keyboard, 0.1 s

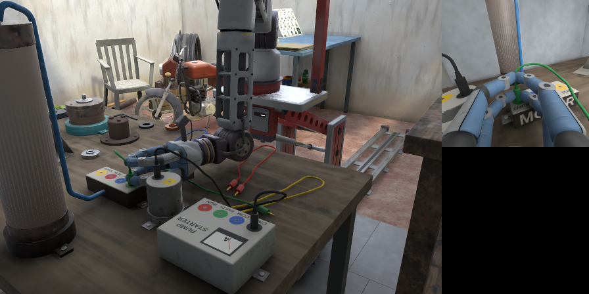R -178 326 685, -80 -1 -60, -59 11 80, 0, tips 19 -4 146, 18 5 147, -18 14 145, -18 -7 145. Camera 395, 0 38 93, 100 1 0

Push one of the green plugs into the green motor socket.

> r5
